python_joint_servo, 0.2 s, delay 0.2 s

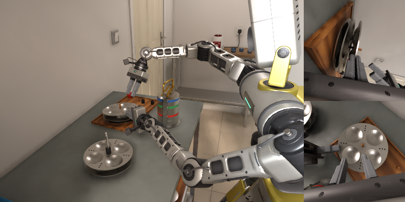R joints 109 59 -112 71 -58 64 -43, 572 -351 139, 34 39 -85, 75 -66 0, 34. L joints 45 -18 -56 55 -13 -16 -50, 566 -268 68, 70 -71 -13, 9 -9 99, 2. Torso joints 383. Base. Camera 302 654 581, 15 -89 -43, -99 -15 -2
right.servo_j([1.895, 1.024, -1.948, 1.244, -1.013, 1.116, -0.755])
right.gripper.move(0.034)
left.servo_j([0.777, -0.319, -0.978, 0.966, -0.222, -0.287, -0.869])
left.gripper.move(0.002)
torso.move(0.383)
base.move(0.000, 0.000, 0.000)

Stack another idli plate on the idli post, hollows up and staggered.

right.servo_j([1.877, 1.149, -2.004, 1.197, -1.029, 1.063, -0.773])
left.servo_j([0.778, -0.319, -0.978, 0.964, -0.220, -0.286, -0.869])
left.gripper.move(0.000)
